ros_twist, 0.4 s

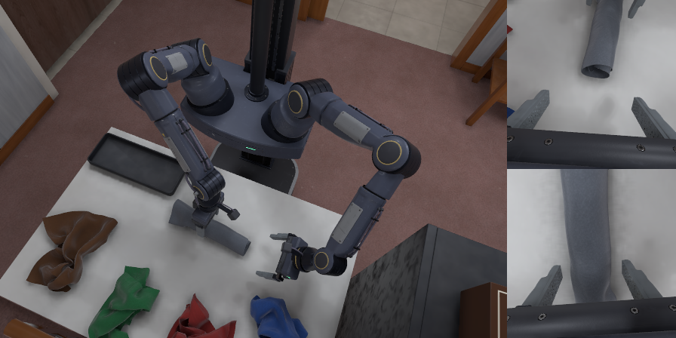R 471 34 851, 14 -1 -99, 99 -9 14, 79. L 500 244 856, 0 -71 -71, -100 0 0, 110. Base. Camera 798 261 1940, -45 -13 -88, -36 93 5

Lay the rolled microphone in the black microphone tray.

right_twist: {linear: {x: 0.005, y: 0.000, z: -0.056}, angular: {x: -0.01, y: 0.00, z: -0.02}}
right_gripper: {position: 0.064}
left_twist: {linear: {x: 0.000, y: 0.000, z: 0.000}, angular: {x: 0.00, y: 0.00, z: 0.00}}
left_gripper: {position: 0.110}
cmd_vel: {linear: {x: 0.000, y: 0.000}, angular: {z: 0.000}}
